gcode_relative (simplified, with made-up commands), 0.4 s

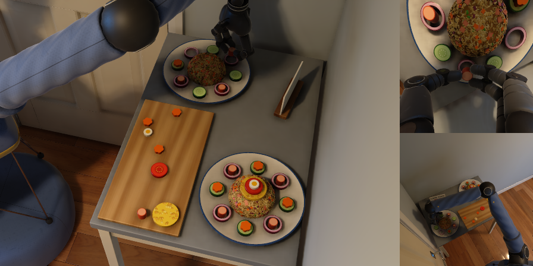R 829 -396 51, 0 2 -100, -8 100 2, 13, tips 0 -20 158, 15 16 160, -15 15 160. Base. Camera 55 -1270 1181, 36 48 -80, 81 -58 2

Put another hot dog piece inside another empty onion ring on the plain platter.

G91 G1 X-0.1 Y0.9 Z-3.3 A-0.1 B0.0 C0.0 S9.9
